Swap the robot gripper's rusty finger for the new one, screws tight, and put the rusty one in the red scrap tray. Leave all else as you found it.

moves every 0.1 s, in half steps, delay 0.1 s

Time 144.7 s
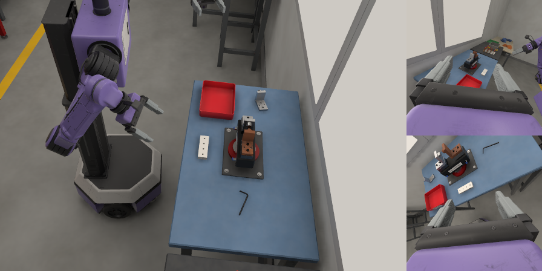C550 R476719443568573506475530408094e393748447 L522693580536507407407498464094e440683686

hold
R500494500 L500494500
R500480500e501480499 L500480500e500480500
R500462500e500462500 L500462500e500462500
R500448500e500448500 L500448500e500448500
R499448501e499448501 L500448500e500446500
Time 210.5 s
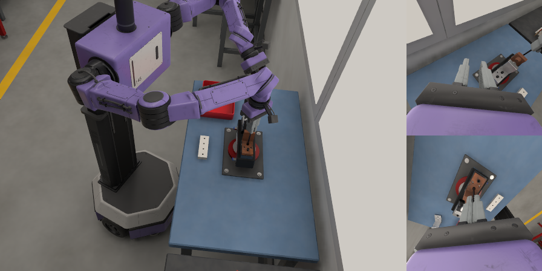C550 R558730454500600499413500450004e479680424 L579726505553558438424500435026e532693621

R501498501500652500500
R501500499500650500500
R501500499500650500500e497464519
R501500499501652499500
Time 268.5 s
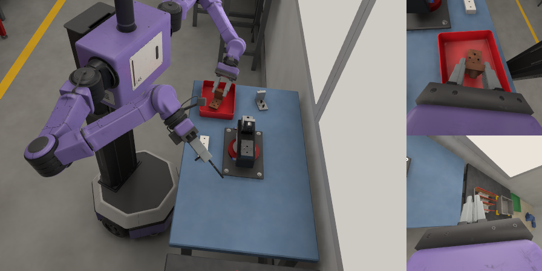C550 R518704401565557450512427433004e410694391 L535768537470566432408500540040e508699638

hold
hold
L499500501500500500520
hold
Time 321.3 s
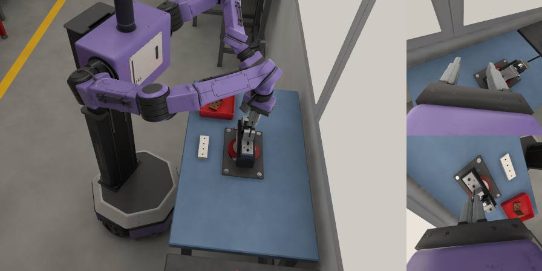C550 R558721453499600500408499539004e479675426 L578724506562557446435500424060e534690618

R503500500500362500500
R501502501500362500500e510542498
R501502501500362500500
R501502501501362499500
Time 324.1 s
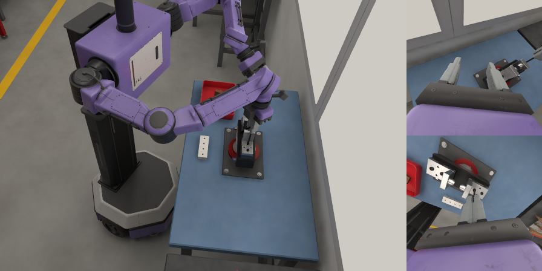C550 R559730454500600500554500416004e483699427 L578724506562557446435500424060e534690618

R500504500500558500500
hold
hold
hold
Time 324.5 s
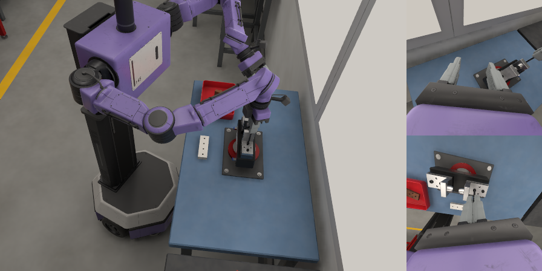C550 R559730454500600500529500404004e483697426 L578724506562557446435500424060e534690618

hold
R500504497501536501500
R500504497501572501500
R500504497500600500500e494476492
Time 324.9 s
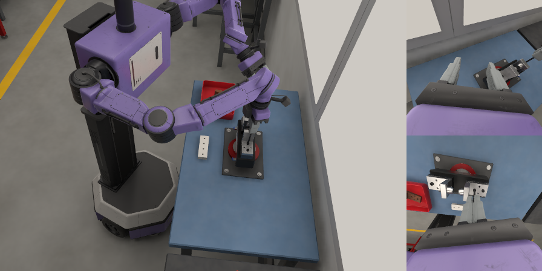C550 R559730454500600500519500402005e483697426 L578724506562557446435500424060e534690618

R500504497500610500500
R500504497500612500500e493476493
R498502496501604501500
R500496497501568501500
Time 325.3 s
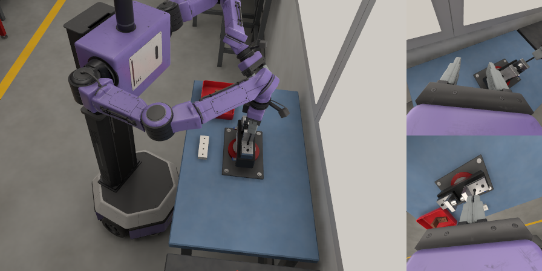C550 R559730453501600500458500409005e482692424 L578724506562557446435500424060e534690618

R499490499501522501500
R500488500500460500500e503506503
R500490503500410500500e507522507
R500498503500378500500e510534509
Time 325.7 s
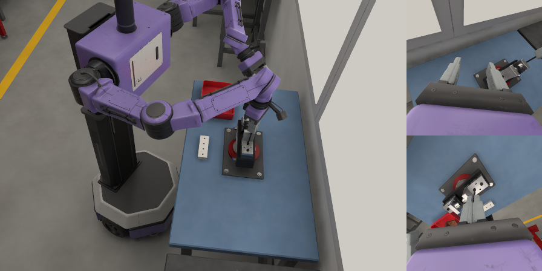C550 R559729453500600500452500412005e481690424 L578724506562557446435500424060e534691618

R500502503500366500500
R500504503499362499500e508538510 Le500502500
R499502504499368499500
R499506501500406500500
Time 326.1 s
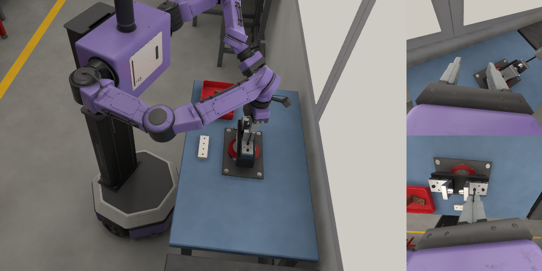C550 R559729454500600500527500404004e482695426 L578724506562557446435500424060e534690618

R499510501500458500500
R500510500500534500500e497504497
R501508499500594500500e497488492
R501508496501636501500e495474490 Le500502500
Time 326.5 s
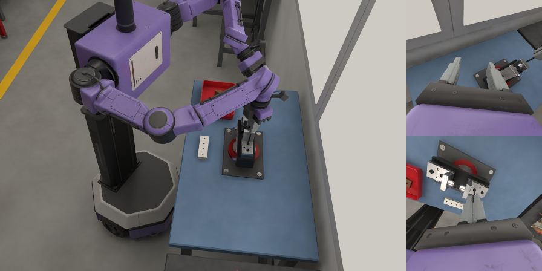C550 R559730454501600500543500410004e483698426 L578724506562557446435500424060e534690618

R501504496501650501500e491464489
R498504496500654500500
R498504496499654501500e491460492
R497504497500654500500
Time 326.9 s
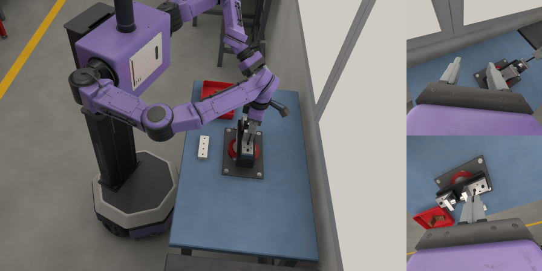C550 R559730453501600500460500408005e482693425 L578724506562557446435500424060e534691618

R497504497501654501500e491462495
R497504497501654501500
R496504499501654501500e494464500
R496504499500654503500
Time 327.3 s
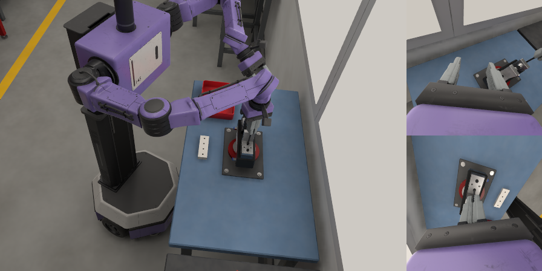C550 R558730453501600500403501475005e480686423 L578724506562557446435500424060e534691618

R497504500499652501500e493464505
R496504502500652503500
R496504502500652500500e495460509
R496504502500654500500
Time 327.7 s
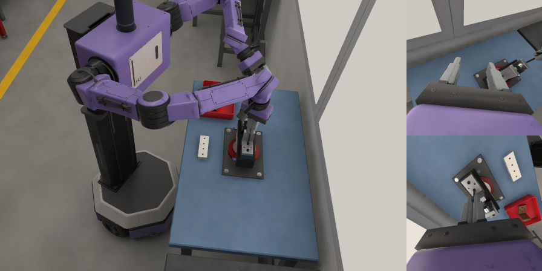C550 R558730453500600500420500560004e479679424 L578724506562557446435500424060e534690618

R497504503501654501500e495462514
R499504501500654503500
R500504503500652503500e498466523
R500504503500652503500
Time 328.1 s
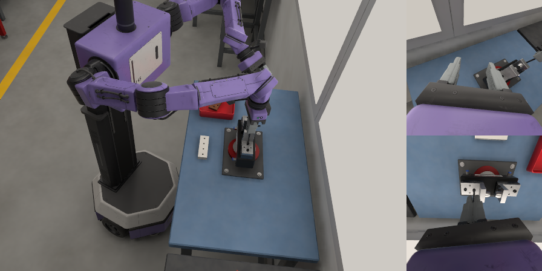C550 R558730454501600500497500600005e478672426 L578724506562557446435500424060e534691618

R500504503501652501500e498466526
R500504503500654500500
R502504504500654500500e499466531
R503504503499654501500
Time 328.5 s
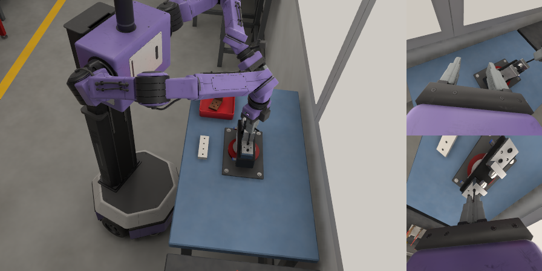C550 R558730454500600500577500564005e477666431 L578724506562557446435500424060e534691618

R503504503501644501500
R501502501501602501500e500482524
R500502500500554500500
hold
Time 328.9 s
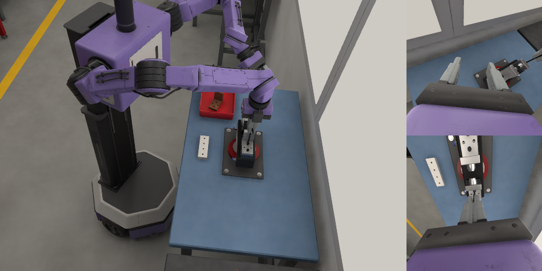C550 R558730454500600500600500495005e477660437 L578724506562557446435500424060e535690618

hold
hold
hold
R500496500500494500500
R500488500500480500500
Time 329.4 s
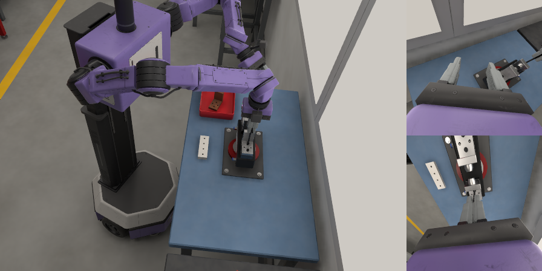C550 R558730454500600500600500490004e477660437 L578724506562557446435500424060e534691618

R497488500500440500500
R497490500500396500500e502520474
R496498499499366501500e503530467
R497500497500354500500
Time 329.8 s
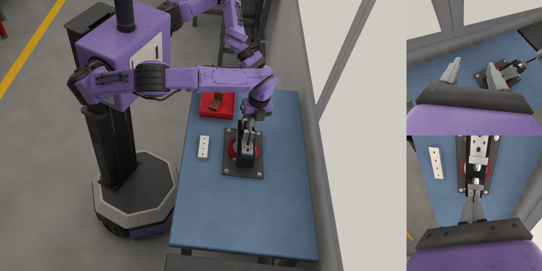C550 R558729454500600500596500529004e477661435 L578724506562557446435500424060e534691618

R498500496500350500500e503536467
R498500496500348500500
R497500497500348500500e506542473
R498500496500350500500
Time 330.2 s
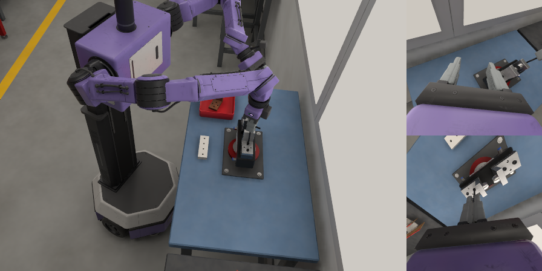C550 R557729454500600500538500592004e477667429 L578724506562557446435500424060e534690618

R498502496500350500500e506544478
R501500496500350500500
R503502497500348500500e508546485
R503500497500348500500
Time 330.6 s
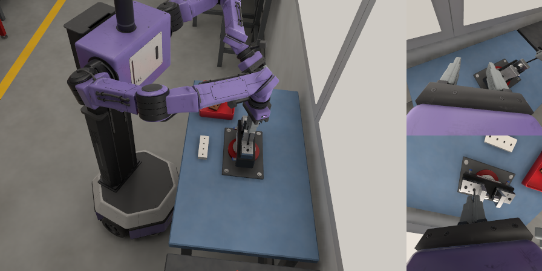C550 R557729453500600500453500588004e478674426 L578724506562557446435500424060e534691618

R503502497500348500500
R504500498499350499500e504540493
R503500500499350499500
R503500500500348500500e506546497
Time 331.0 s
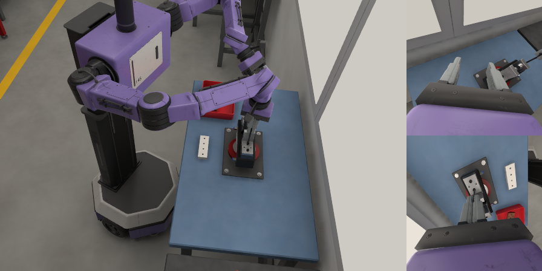C550 R558729453500600500402500519004e479681424 L578724506562557446435500424060e534690618

R503500500500348500500
R503502503500348500500e510544504
R503502503500350500500
R502502504500350500500e506542505
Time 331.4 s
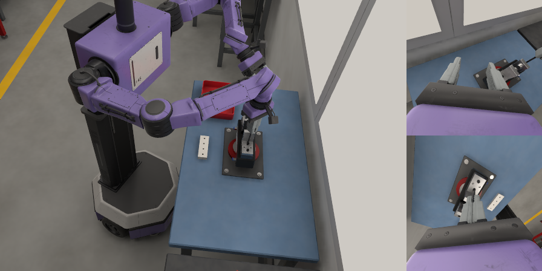C550 R559729453500600500424500435004e481688424 L578724506562557446435500424060e534691618

R502500504500348500500
R502500504500348500500e509542511
R500500503500348500500
R499502504500358500500e508540512
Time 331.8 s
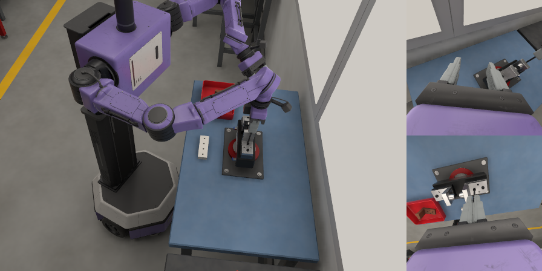C550 R559729454500600500502500400004e482694426 L578724506562557446435500424060e534690618

R499506501500398500500
R499510501500454500500
R500510500500532500500
R500508497500594500500e497482492
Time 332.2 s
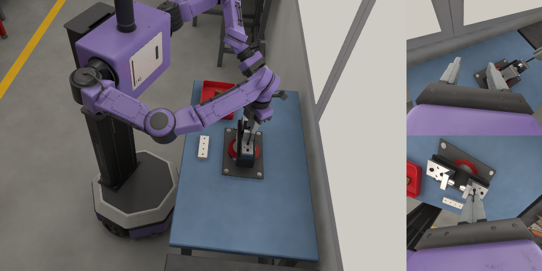C550 R559730454500600500553500415004e483700427 L578724506562557446435500424060e534691618

R500506497501634501500e491472489
R498504496501648501500
R498504496501654501500e489466488
R498504496500654500500
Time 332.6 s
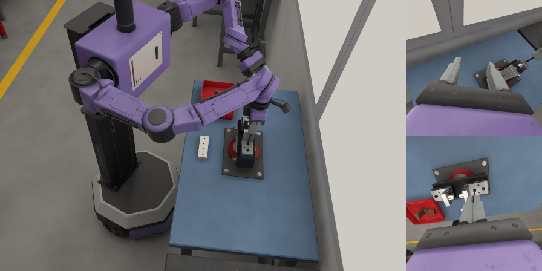C550 R559730453501600500481500402005e482696425 L578724506562557446435500424060e534691618

R497504497499654501500e490464493
R497504497500654503500
R497502497501654501500e493462496
R497502497501654501500
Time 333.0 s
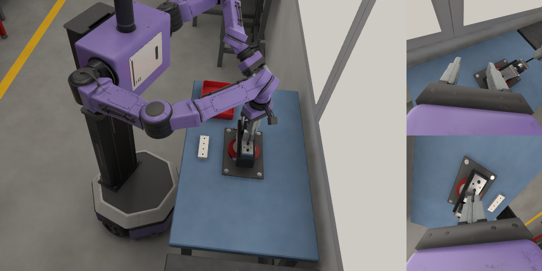C550 R558730453500600500411500454005e481689424 L578724506562557446435500424060e534691618

R496502499500654500500e491464498
R494502500500654500500
R496502502500652500500e493462505
R496502502501652501500
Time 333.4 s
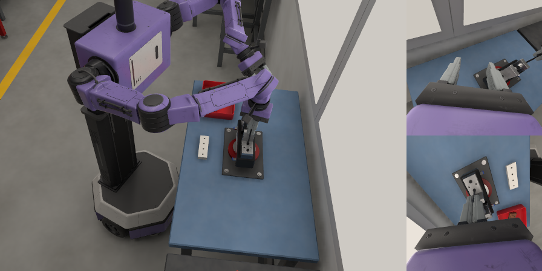C550 R558731453501600500409501541005e479682424 L578724506562557446435500424060e534690618

R499502501501652501500e496462513
R499502501500654503500
R497502503500654503500e497462519
R497502503499654501500
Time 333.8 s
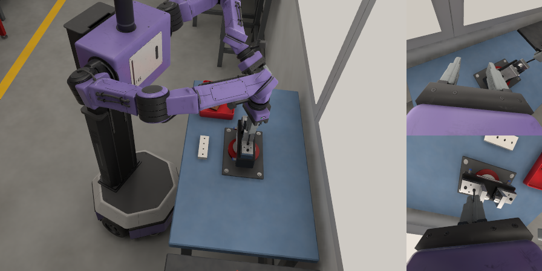C550 R558731453500600500475500597005e478675425 L578724506562557446435500424060e534690618

R499502504500652500500e497464521
R500502503500652500500
R500502503501652501500e500468527
R503502503501652501500
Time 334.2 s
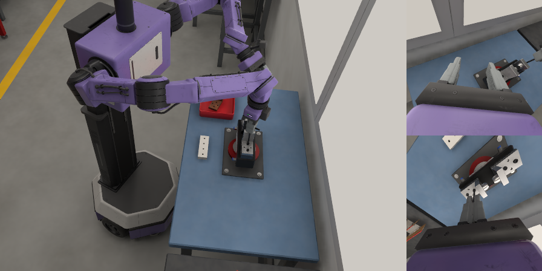C550 R558731454500600500560500580005e477668429 L578724506562557446435500424060e534691618

R503502503501652501500e500468533
R504502501500644500500
R501502501500604500500
hold
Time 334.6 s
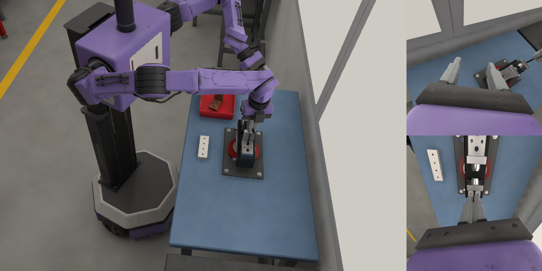C550 R558731454500600501600500505005e477662434 L578724506562557446435500424060e534690618

R500502500
hold
R500502500499500501500
hold
